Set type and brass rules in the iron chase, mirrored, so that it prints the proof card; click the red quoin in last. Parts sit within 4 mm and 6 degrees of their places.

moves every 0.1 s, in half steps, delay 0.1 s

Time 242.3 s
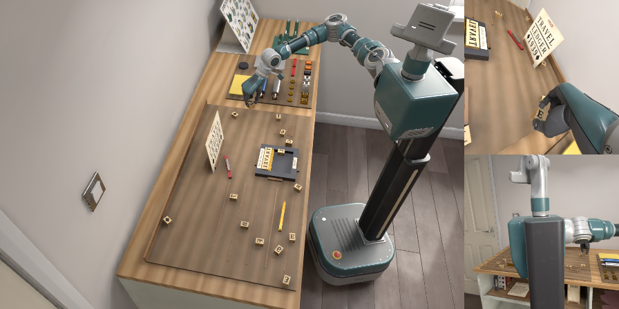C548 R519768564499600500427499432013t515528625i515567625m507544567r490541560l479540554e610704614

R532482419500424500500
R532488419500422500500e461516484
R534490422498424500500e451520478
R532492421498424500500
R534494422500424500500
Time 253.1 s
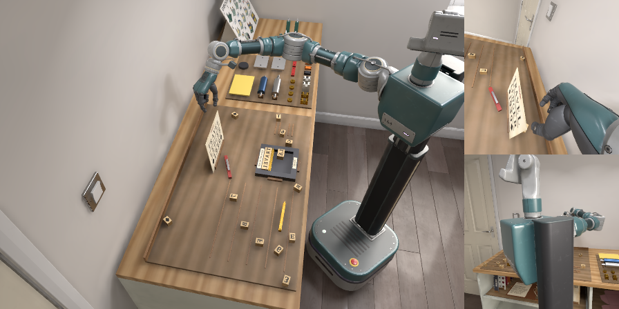C548 R470741529513598484422500438022t515521625i515573626m506543574r490540566l479539560e560702575

R498624504
R504634498
R504622498
R504594498e493526484
R504564500
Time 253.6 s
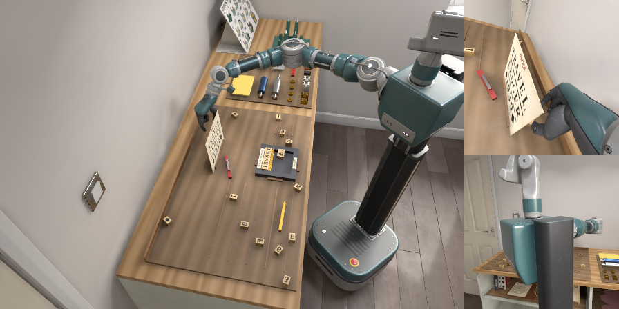C548 R469773530512598483421500439022t515521625i515573626m506543574r490540566l479539560e560709573

R504530498
R504510498
hold
hold
R504498498
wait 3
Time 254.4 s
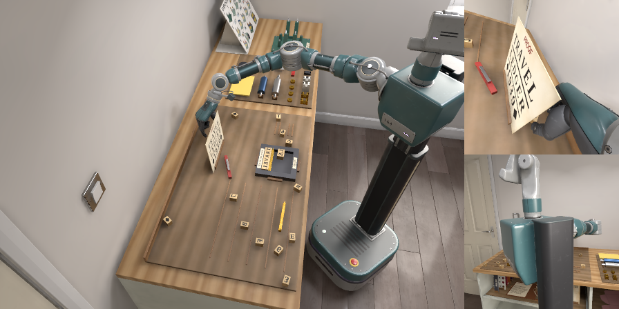C548 R469776530512598483421500439022t515521625i515573626m506543574r490540566l479539560e559710572

hold
hold
R504496500
R504494500
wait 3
R504508496
R504520494
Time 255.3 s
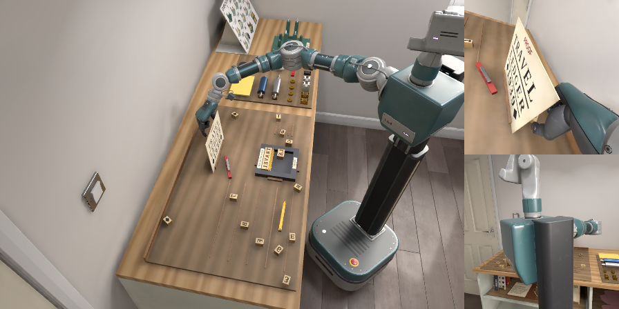C548 R469776530512598483421500439022t515521625i515573626m506543574r490540566l479539560e559710572

R504526494
R504524496t500504500i500497500
Rt500507500i500494500
hold
Rt500506500i500494500
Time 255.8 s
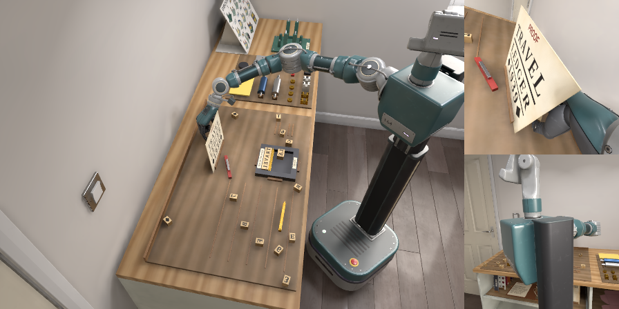C548 R469781529512598483421500439015t515526625i515569626m506543574r490540566l479539560e559712571

R504498498t500503499i500497499
Rt501506498i501493498m500500498r500500498l500500498
R504498500m500500497r500500497
R504488500t500506499m500500497l501500497
R504476500m500500497r500500497
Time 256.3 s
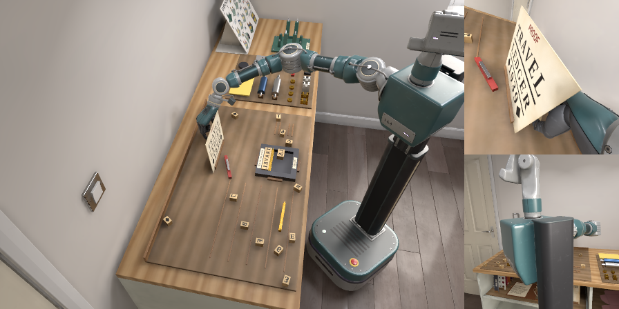C548 R469781529512598484421500439012t515528624i515567625m506543572r490540564l479539558e559712571

R512454507m500500497r500500497l501500498
R525440517m500500497r500500497l500500498
R560446549
R593462573m500501498r499501498l500501498
R612476585
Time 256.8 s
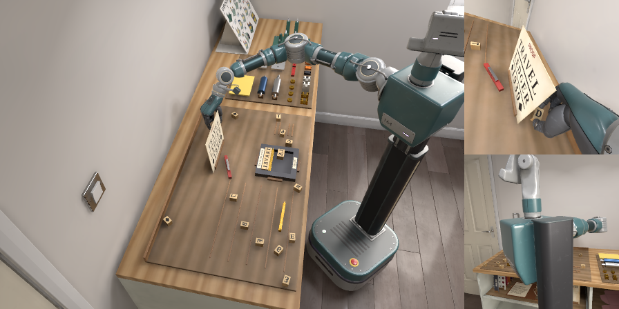C548 R480769538512598484421499439013t515528625i515567625m506544568r490540560l479540555e569701583

R616482582500498500500
R621486574500494498500e586422548
R623488566500490498500
R628490550500482500500
R629492532500472500500
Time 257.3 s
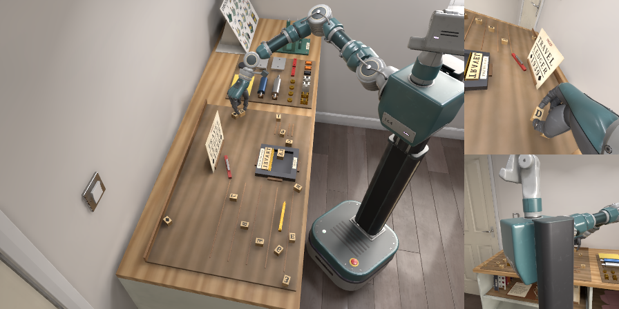C548 R514766557512598486427499432013t515528625i515567625m506544567r490541559l479540554e592681596

R620494500500456498500
R605496473500444498500
R585498446500434498500t501506498i500495499m500500499r500501499
R565500431498430498500
R548502418500426498500
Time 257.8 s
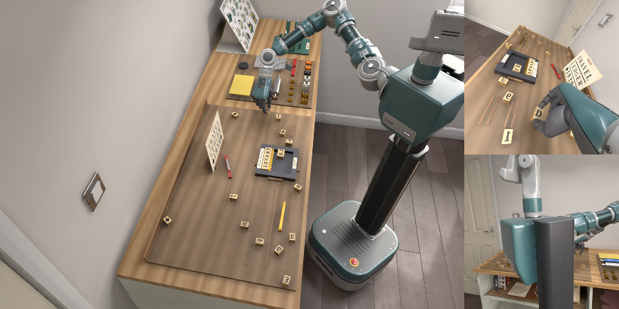C548 R536765549518598493464500407013t515528624i515567625m506544566r490541559l479540554e600679598

R536502414500424498500
R526502411500424498500
R520502411500424500500
R516504411500424500500
R514504411500424500500
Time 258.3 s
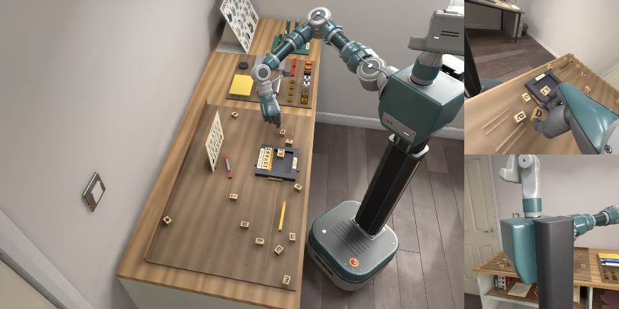C548 R542766527518598506531500405013t515528624i515567625m506544566r490541559l479540554e582690592

R510504410500424498500
R508504412500424500500
R506504412498424500500
R504504414500426500500
R504508420500430500500
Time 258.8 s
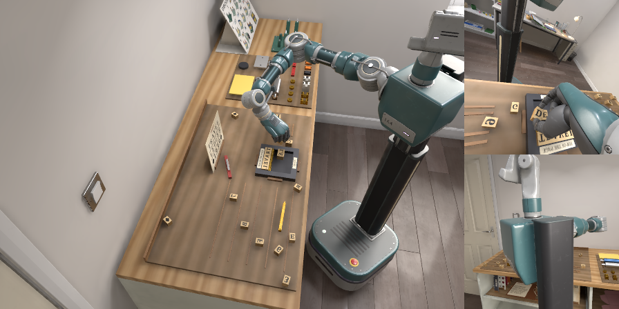C548 R543767505511598517584500446013t515528624i515567625m506544566r490541559l479540554e560708573

R503510428500438500500
R502516448500454500500
R501522470500472500500
R503516488500488500500
R504506496
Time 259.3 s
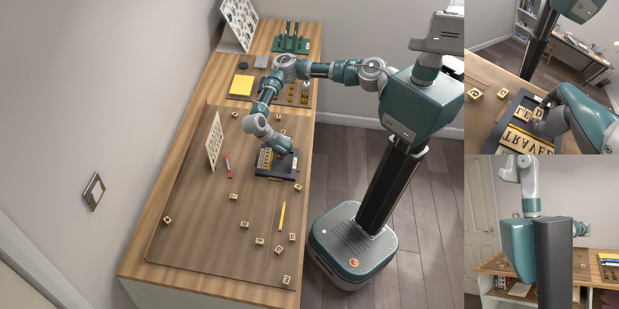C548 R543771494505598520598499479013t515528624i515567625m506544566r490541559l479540554e551716557

R504500500500500502500
hold
hold
R502498498
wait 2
R502504496502500500500
R500512494506500498500
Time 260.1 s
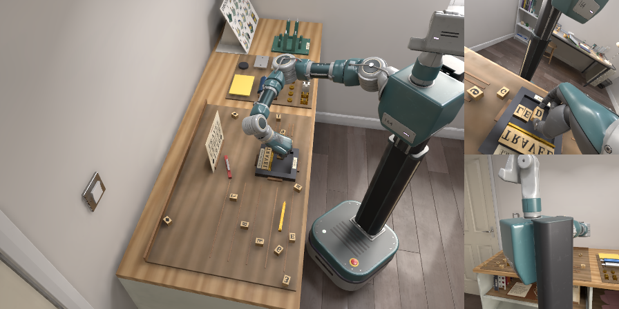C548 R543772494504598520598500479013t515528624i515567625m506544566r490541559l479540554e550716557

R500520496
R502526498e498506494
R504528500e500502500
R504526500
R504518504
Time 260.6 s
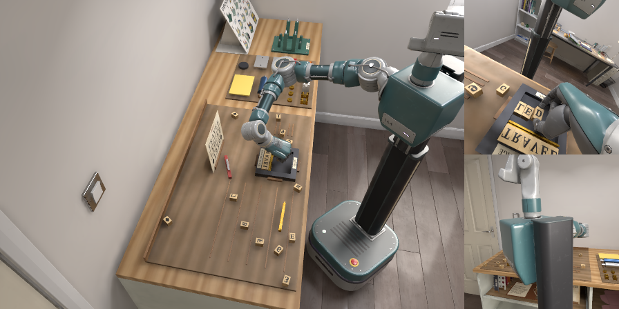C548 R542778493505597522598500479013t515528624i515567625m506544566r490541559l479540554e550718555

R504510506
hold
R504500502t500504499i501495499
Rt500501500i500498500
Rt500499500i500501500
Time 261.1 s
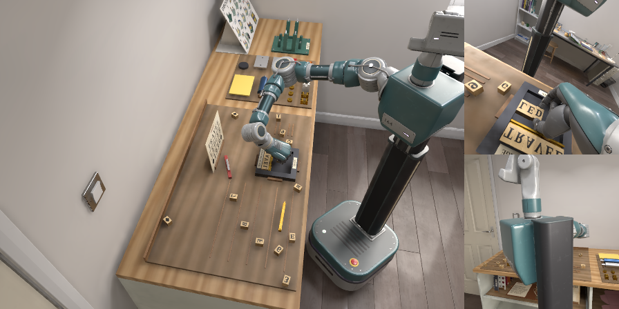C548 R543780494505597522598500479013t515528624i515567625m506544566r490541559l479540554e550718556

Rt500499500i500501500
Rt500498500i500502500
Rt500498500i500503500
Ri500502500
Rt500498500m500499504r500500502l500500502
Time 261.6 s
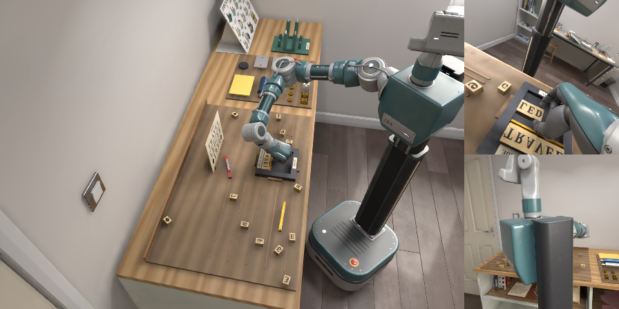C548 R543780494505597522598500479018t515525624i515571625m506544566r490541559l479540554e550718556

Rt500498500m500500506
Rm500500506
Rm500499503r500500502l500500502
Rt500499500m500500502
Rm500500502r500500502l500500502
Rr500500502
